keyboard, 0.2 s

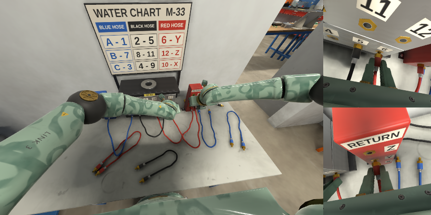R 193 472 450, -7 83 55, 99 0 13, 14. L 55 523 430, 13 79 60, 96 -25 12, 14. Base. Camera 580, 0 74 67, 100 0 0

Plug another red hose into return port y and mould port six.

R> x14 L> f1 w2 x14
